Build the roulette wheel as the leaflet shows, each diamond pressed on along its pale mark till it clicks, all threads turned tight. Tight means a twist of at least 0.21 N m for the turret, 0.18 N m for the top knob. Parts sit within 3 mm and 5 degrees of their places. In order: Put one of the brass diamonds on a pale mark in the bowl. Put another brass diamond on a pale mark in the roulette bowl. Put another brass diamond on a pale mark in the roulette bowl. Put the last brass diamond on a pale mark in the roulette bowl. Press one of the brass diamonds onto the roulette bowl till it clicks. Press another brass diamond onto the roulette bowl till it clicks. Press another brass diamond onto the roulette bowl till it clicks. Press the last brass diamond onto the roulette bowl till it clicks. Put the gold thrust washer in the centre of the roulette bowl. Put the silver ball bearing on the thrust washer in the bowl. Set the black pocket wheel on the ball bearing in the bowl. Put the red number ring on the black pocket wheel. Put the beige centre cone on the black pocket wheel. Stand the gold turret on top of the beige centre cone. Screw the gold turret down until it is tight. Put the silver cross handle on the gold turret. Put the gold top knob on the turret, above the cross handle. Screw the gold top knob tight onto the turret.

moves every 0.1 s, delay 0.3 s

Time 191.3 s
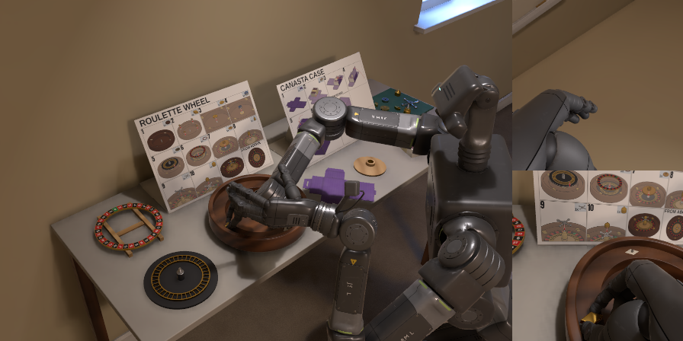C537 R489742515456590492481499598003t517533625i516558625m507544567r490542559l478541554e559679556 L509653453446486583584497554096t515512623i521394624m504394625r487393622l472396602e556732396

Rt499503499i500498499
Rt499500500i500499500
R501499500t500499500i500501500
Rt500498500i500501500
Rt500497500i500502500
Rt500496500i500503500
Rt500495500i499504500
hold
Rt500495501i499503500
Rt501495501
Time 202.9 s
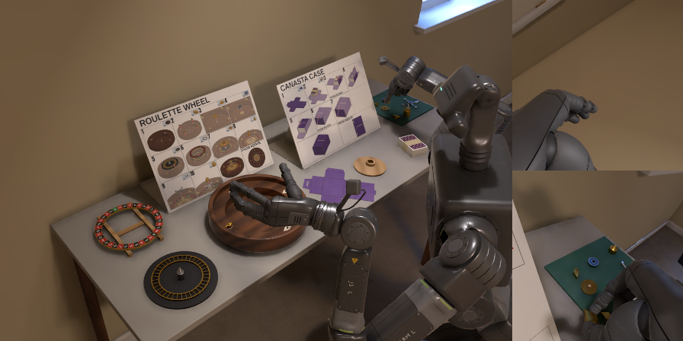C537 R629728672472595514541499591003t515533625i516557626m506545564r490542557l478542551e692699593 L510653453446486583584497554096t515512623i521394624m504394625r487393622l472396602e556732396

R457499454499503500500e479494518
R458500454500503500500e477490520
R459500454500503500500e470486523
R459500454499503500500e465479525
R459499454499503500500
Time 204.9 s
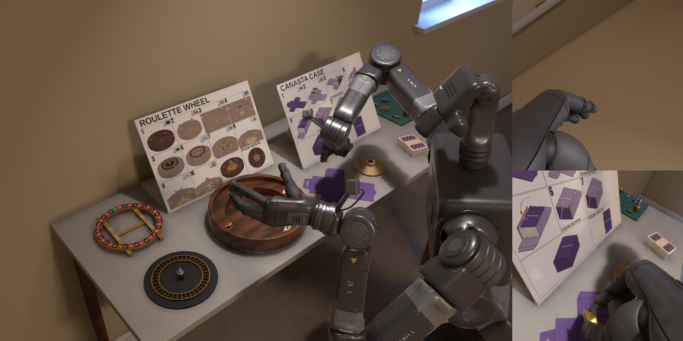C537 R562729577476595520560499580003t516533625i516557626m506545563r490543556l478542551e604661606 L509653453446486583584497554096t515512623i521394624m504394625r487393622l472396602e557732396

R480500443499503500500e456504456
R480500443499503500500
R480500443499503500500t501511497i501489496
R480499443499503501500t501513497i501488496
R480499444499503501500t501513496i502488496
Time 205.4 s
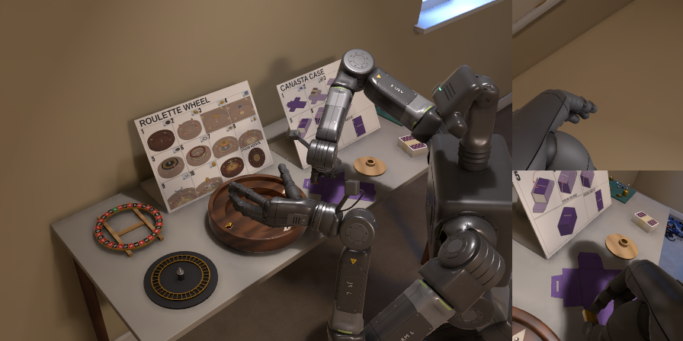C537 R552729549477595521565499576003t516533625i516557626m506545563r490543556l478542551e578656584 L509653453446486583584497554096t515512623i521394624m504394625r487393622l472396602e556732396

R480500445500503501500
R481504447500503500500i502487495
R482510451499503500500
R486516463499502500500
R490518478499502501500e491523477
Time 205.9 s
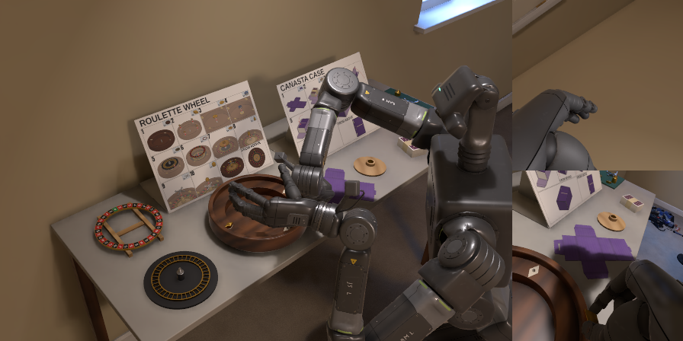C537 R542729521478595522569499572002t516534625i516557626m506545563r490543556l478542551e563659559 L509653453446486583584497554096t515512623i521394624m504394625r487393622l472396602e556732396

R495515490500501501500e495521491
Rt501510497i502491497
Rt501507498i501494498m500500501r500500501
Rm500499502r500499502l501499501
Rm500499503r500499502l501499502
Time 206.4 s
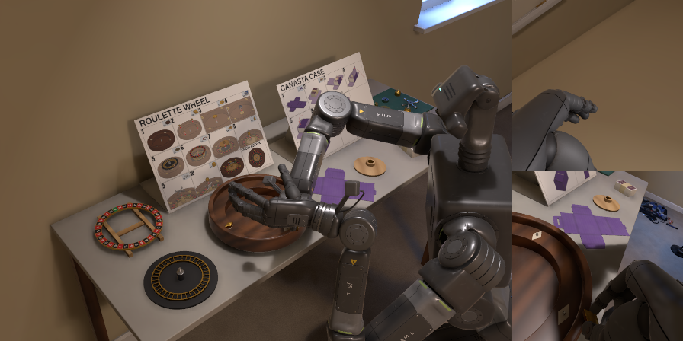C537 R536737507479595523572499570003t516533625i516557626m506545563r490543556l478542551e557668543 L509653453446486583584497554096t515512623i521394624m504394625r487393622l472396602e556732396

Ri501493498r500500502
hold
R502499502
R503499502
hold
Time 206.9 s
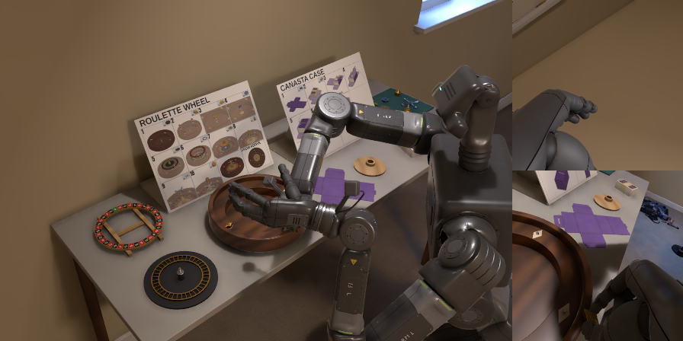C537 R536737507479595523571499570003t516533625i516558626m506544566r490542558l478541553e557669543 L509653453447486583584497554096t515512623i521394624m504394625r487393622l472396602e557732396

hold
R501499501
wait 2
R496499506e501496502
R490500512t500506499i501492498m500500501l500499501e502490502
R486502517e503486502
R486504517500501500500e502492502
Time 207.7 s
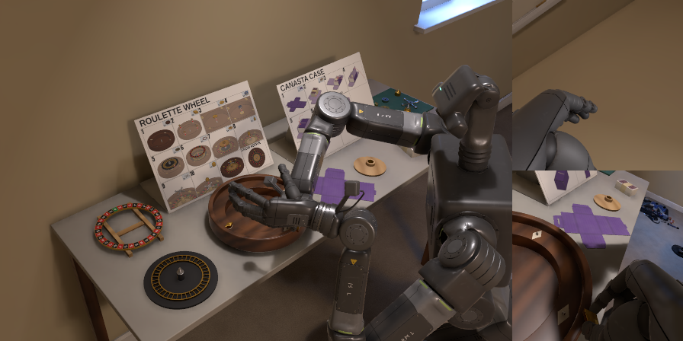C537 R537737508479595523571499570003t516533625i516558626m506544566r490542559l478541553e557669543 L509653453446486583584497554096t515512623i521394624m504394625r487393622l472396602e557732396

R490507512e500501501
R495509506e499505500
R500509502
R501508501
R501505500
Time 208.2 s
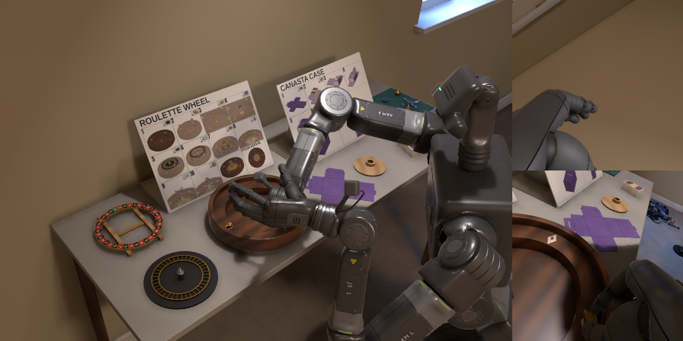C537 R531739514479595523572499569003t516532625i516557626m506544567r490542559l478540554e558665544 L509653453446486583584497554096t515512623i521394624m504394625r487393622l472396602e556732396

Rt500509497
Rt500511497i501492497m500500499l501501499
Ri502490497m500500498r500500499
R502502500t501512497i502489496m500500497r500500498l500501498
Rt500507498i501493498m500500499r500500499l500500499
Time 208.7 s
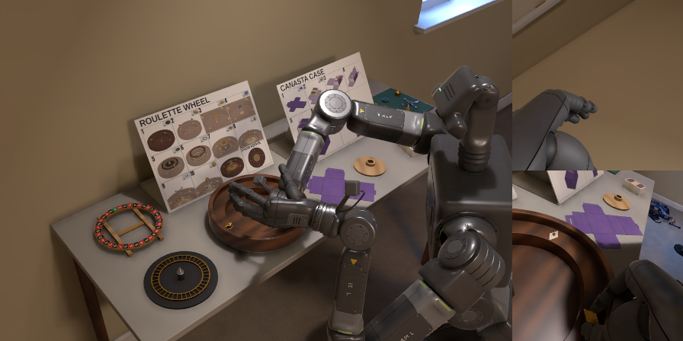C537 R530742514479595523572499569003t516532625i516557626m506544567r490542559l478540554e558667544 L509653453446486583584497554096t515512623i521394624m504394625r487393622l472396602e556732396

Rt500501500i500499500m500500501r500500501l500500501
Rt500499500i500501500m500500502
Rt500499500i500502500
Rt500498500
R501500501t499497500i499502500
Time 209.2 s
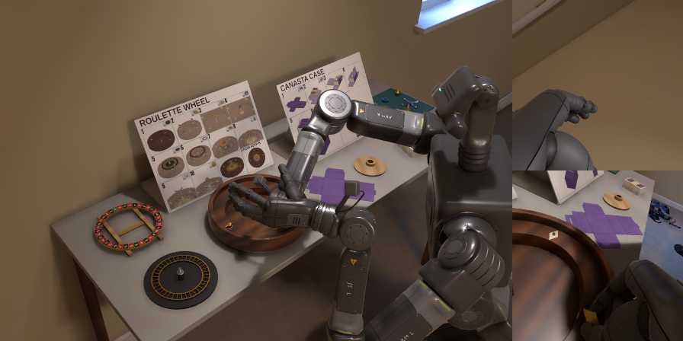C537 R530742514479595523572499569004t516532625i516558626m506544566r490542558l478541553e558667544 L509653453446486583584497554096t515512623i521394624m504394625r487393622l472396602e556732396

Rt499494499i499506499m500500502r500500502l500499501
Rt498494499m500499505l500500502
Ri499503500m500499505l500500502
Ri500501500r500500502
R501499500m500500503r500498505l501498504
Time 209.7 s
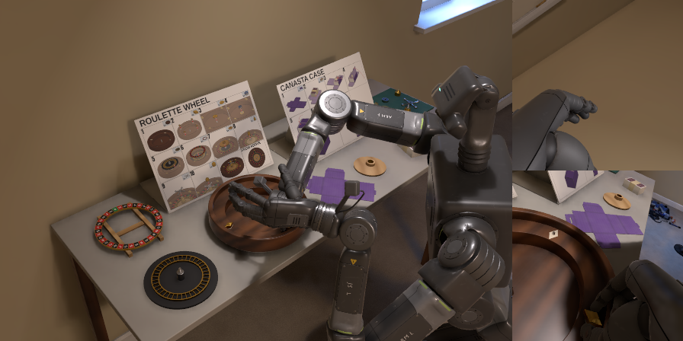C537 R530742514479595523572499569009t516529624i515562625m507544568r490542560l478541554e558667544 L509653453446486583584497554096t515512623i521394624m504394625r487393622l472396602e556732396

Rt499501500i500498499
R500498501t500506499i501493498m500501500r500499501l501499501
R499498503t500510498i501490497m500500497r500500497l501500497
R497497505t501509498i501491498
R496498508t501506499m500500497r500500497l501501497
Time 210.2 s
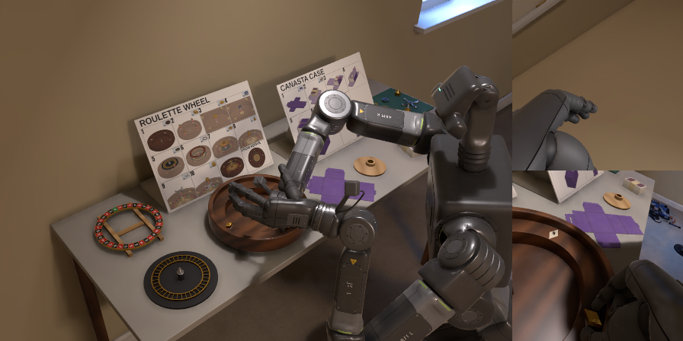C537 R530742514479595523572499569012t515526624i515563625m507543574r490540565l479539559e558667544 L509653453446486583584497554096t515512623i521394624m504394625r487393622l472396602e556732396

R494498510i501494498m500500497r500500497l501501498
R492499510t500502500i500498500m500500497l500500498
R490499506t500497501i499506502m500500497r500501497l500500498
R489500498t499493502i498511503m499500506r500500506l500499505
R491499493e497510491
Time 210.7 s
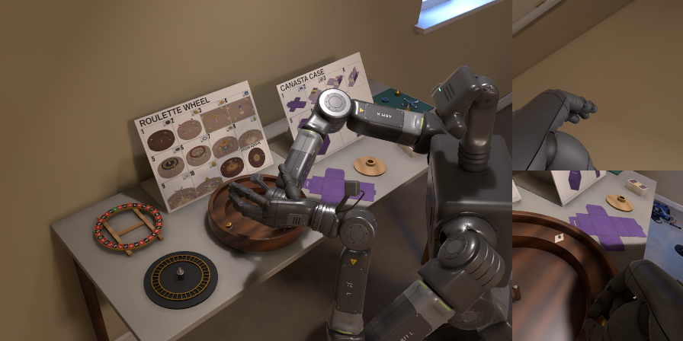C537 R528742517479595523572499569000t516536622i517553622m507543569r490540560l479540555e558667545 L509653453446486583584497554096t515512623i521394624m504394625r487393622l472396602e556732396

R498499491r500500505e498512496
R504499495
R509500499
R510499502e501494502
R510498502
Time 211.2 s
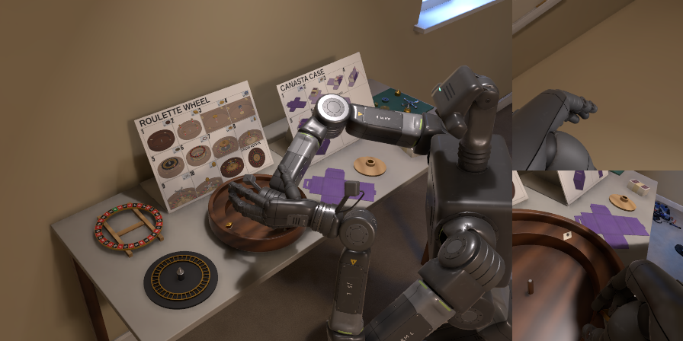C537 R524742515479595523572499569009t515530624i515564625m506543574r490540566l479539559e557670544 L509653453446486583584497554096t515512623i521394624m504394625r487393622l472396602e556732396

R508498502
R507499501
R505499500
R504499499
R503499499
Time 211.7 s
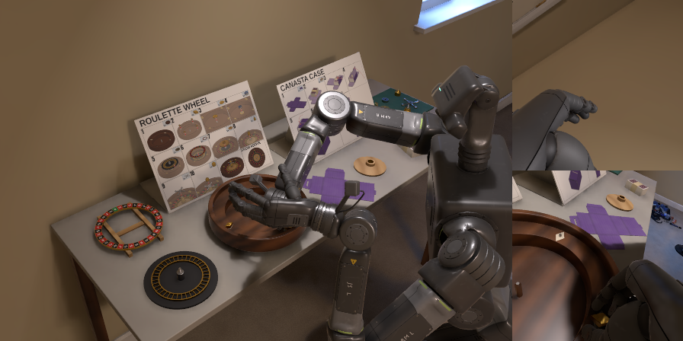C537 R528742515479595523572499569009t515529624i515564625m506543574r490540566l479539559e557669545 L509653453447486583584497554096t515512623i521394624m504394625r487393622l472396602e556732396

hold
hold
R499499503
R498497504
R499490503
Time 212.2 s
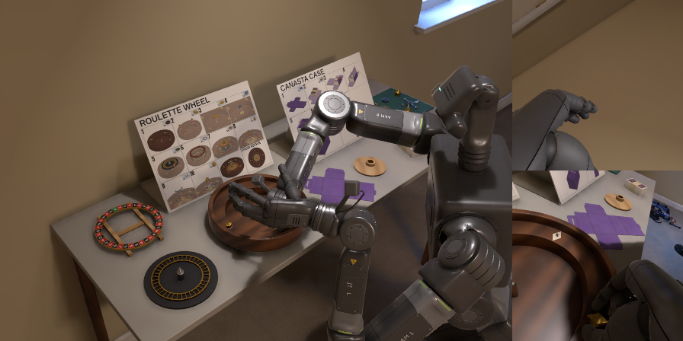C537 R529742515479595523572499569009t515529624i515564625m506543574r490540566l479539559e558669545 L509653453446486583584497554096t515512623i521394624m504394625r487393622l472396602e556732396

R503484498e502487497
R510482492e503484496
R514485487
R514489487
R510493491
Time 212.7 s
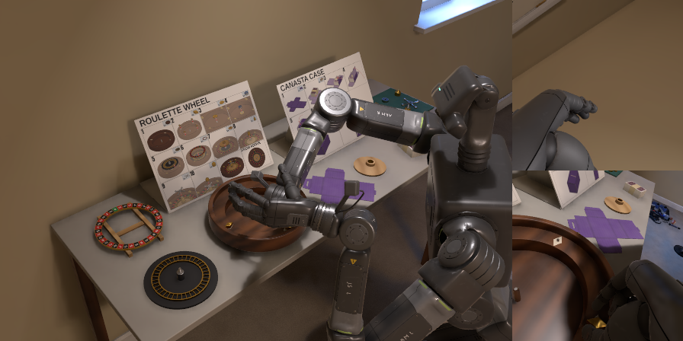C537 R529738515479595523572499569009t515529624i515564625m506543574r490540566l479539559e558666545 L509653453446486583584497554096t515512623i521394624m504394625r487393622l472396602e556732396

hold
hold
R502499500
hold
R501499501
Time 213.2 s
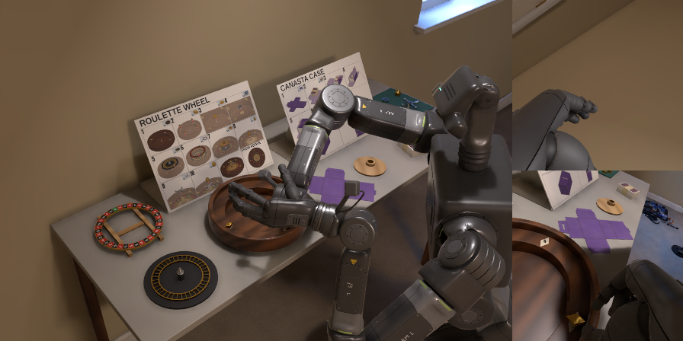C537 R533734511479595523572499569009t515529624i515564625m506543574r490540566l479539559e558663543 L509653453446486583584497554096t515512623i521394624m504394625r487393622l472396602e556732396

R500502509
R499505519
R498509526
R497512528
R499514520
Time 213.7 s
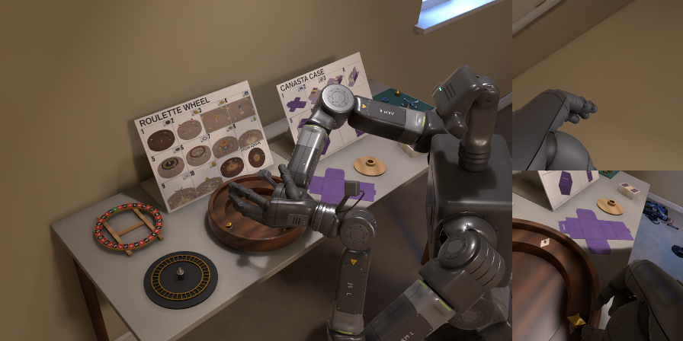C537 R533735512479595523572499569009t515529624i515564625m506543574r490540566l479539559e559663544 L509653453446486583584497554096t515512623i521394624m504394625r487393622l472396602e556732396

R500514510
R499510501
R496504498
R495500497
R496499497
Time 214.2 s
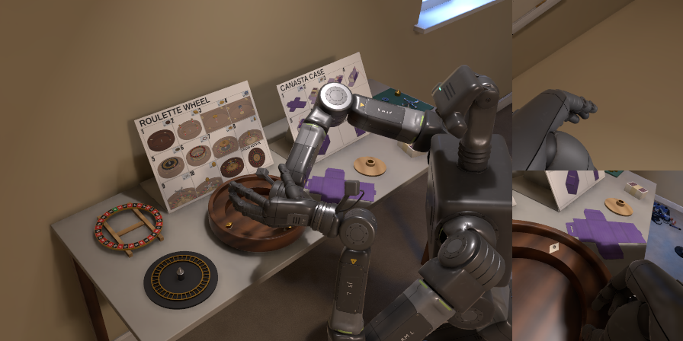C537 R532741521479595523572499569009t515529624i515564625m506543574r490540566l479539559e559665551 L509653453446486583584497554096t515512623i521394624m504394625r487393622l472396602e556732396

R496499496
R497499496
R498499495
R499499494
R500499493
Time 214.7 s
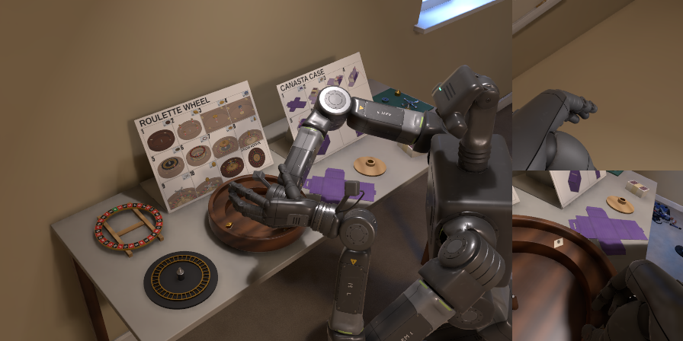C537 R529742519479595523572499569009t515530624i515564625m506543574r490540566l479539559e558667549 L509653453446486583584497554096t515512623i521394624m504394625r487393622l472396602e557732396

R500499494
R500499495
R501499496
R502499497
R503498498
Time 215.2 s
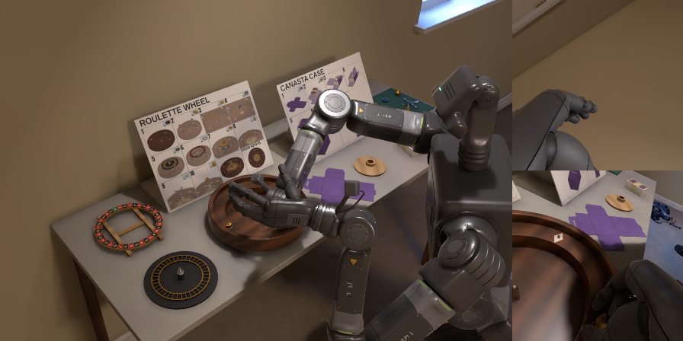C537 R529742516479595523572499569009t515530624i515564625m506543574r490540566l479539559e558668546 L509653453446486583584497554096t515512623i521394624m504394625r487393622l472396602e556732396

hold
R502499500
R500499502
R498499503
R498493503
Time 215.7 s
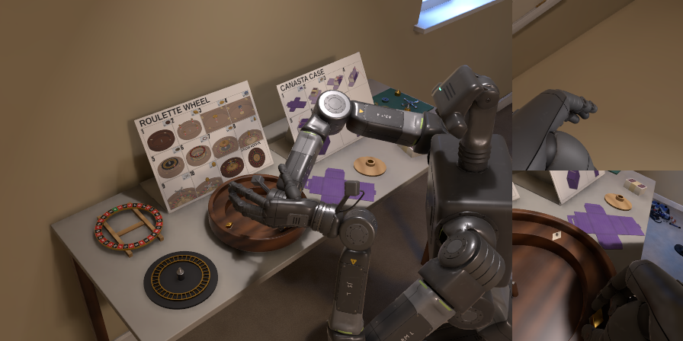C537 R529742515479595523572499569009t515529624i515564626m506543574r490540566l479539559e558668544 L509653453446486583584497554096t515512623i521394624m504394625r487393622l472396602e556732396

R501486502
R507482496
R513483489
R514487486
R512491488
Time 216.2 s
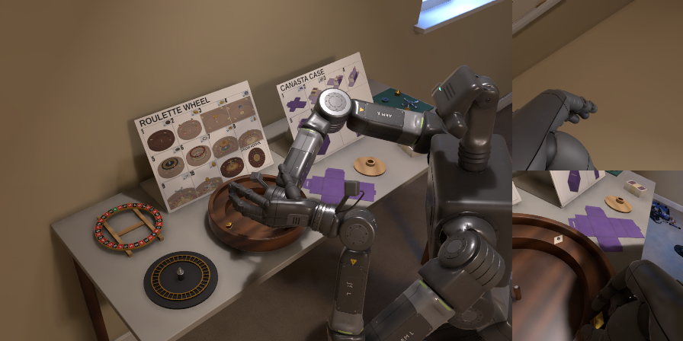C537 R528739515479595523572499569009t515529624i515564626m506543574r490540566l479539559e558667545 L509653453446486583584497554096t515512623i521394624m504394625r487393622l472396602e556732396

R508496494
hold
hold
hold
hold
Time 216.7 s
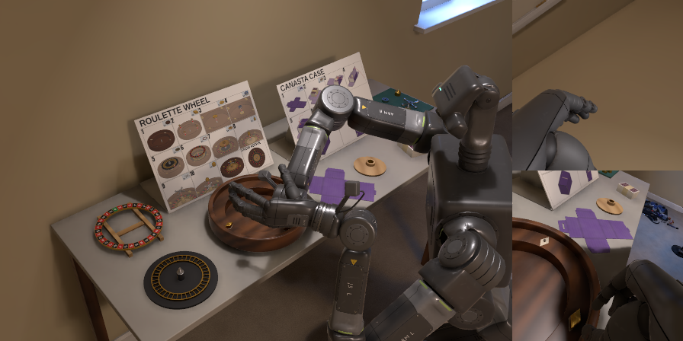C537 R533734510479595523572499569009t515529624i515564626m506543574r490540566l479539559e558663543 L509653453446486583584497554096t515512623i521394624m504394625r487393622l472396602e557732396

R503497511500499501500t500497500i500502500e504488506
R505496524e508479515
R508493540500499501500i500502500e512477530
R510493551500499500500e515483540
R511491557501498501500
R512491559501498501500
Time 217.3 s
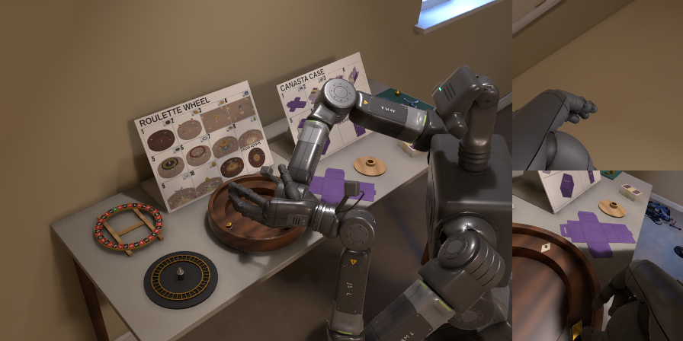C537 R534734516478595523571500570012t515527624i515566625m506543574r490540566l479539559e560660545 L509653453446486583584497554096t515512623i521394624m504394625r487393622l472396602e556732396

R513491559501498501500
R512491559501498501500
R511491559
R511491560501499501500
R512491559501499501500e536494539
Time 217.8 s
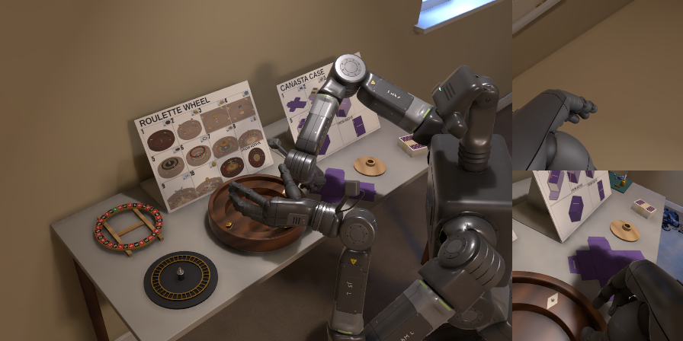C537 R539730543476594523569500572013t515527624i515566626m506543574r490540566l479539559e569652568 L509653453447486583584497554096t515512623i521394624m504394625r487393622l472396602e556732396

R512491559502498501500e538495536
R512491559502498501500e540501536
R512492559e542507536
R512491559501498501500e544509533
R513491559
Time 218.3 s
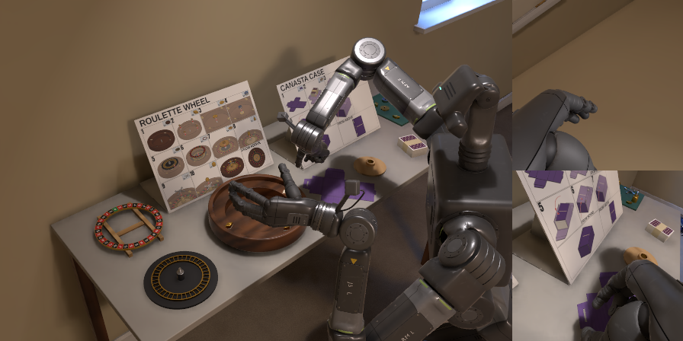C537 R544726572473594523567500575013t515527624i515566626m506543574r490540566l479539559e586649589 L509653453447486583584497554096t515512623i521394624m504394625r487393622l472396602e557732396

R516491558502498501500
R519491555502498501500
R524491553502498501500e552524524
R528490552e555536523
R534490549501499502500e559544519
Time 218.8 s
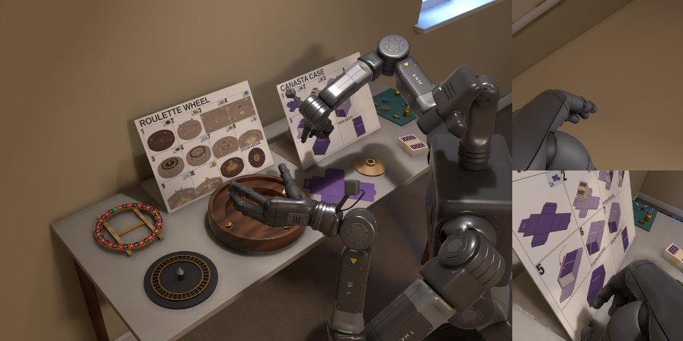C537 R550722601472593523564500577013t515527624i515566626m506543574r490540566l479539559e608654605 L509653453447486583584497554096t515512623i521394624m504394625r487393622l472396602e556732396

R538491547502498502500e560547513
R541491543e560546507
R543491541502499501500
R545490540501499501500
R545490541501498501500e549538490
